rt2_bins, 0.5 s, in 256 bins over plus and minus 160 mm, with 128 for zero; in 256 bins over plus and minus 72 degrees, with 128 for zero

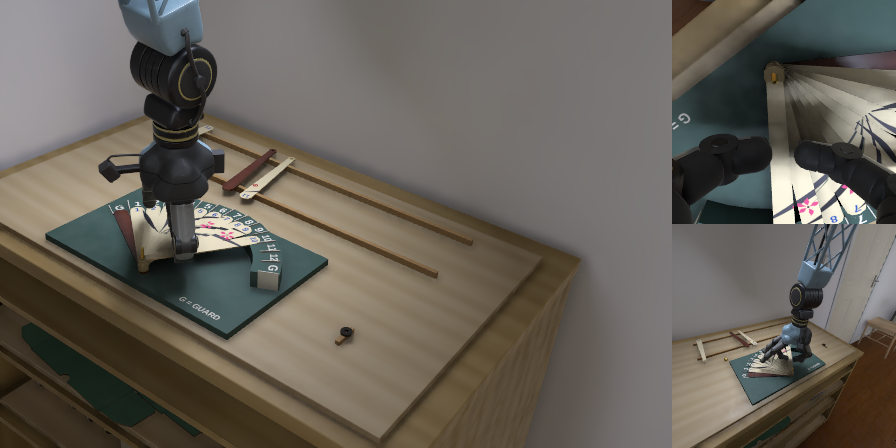R 570 -66 838, 4 5 -100, 56 82 6, 16, tips 0 -21 158, 30 114 165, 0 18 160, -30 114 165. Camera -65 -796 1472, 69 49 -52, 61 -79 7

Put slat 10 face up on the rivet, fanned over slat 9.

0 176 125 136 125 129 48 230 128 128 128 128 131 124 128 128 128 128 132 124
